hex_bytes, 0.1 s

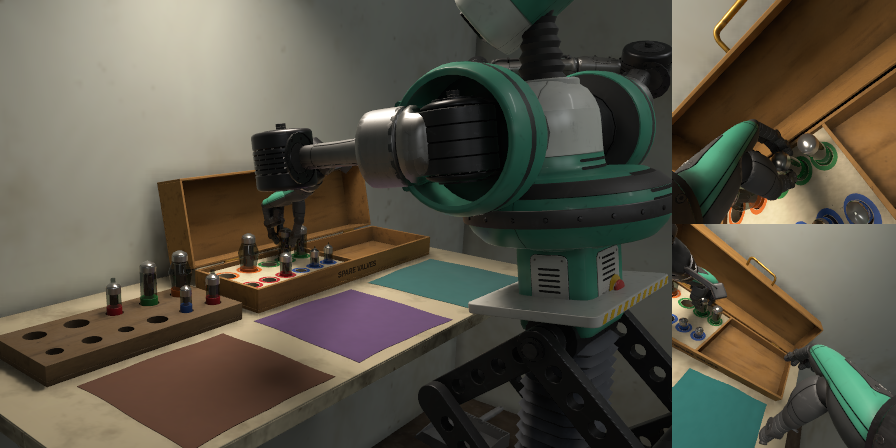R 215 170 1490, 0 100 0, -73 0 68, 96, tips 15 -12 123, 21 106 124, 4 106 125, -13 107 122, -28 104 102. L -103 341 1407, -3 100 0, 77 2 -64, 22, tips 15 -27 124, 24 -63 125, 6 -65 125, -10 -43 56, -22 -42 51. Base. Camera 1209, 0 21 98, 100 -2 0

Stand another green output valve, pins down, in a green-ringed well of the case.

800800800800800800000800800800800800800800800800800800800800800800800800800800800800EEB800800800800800800800800800800800800800800800800800800
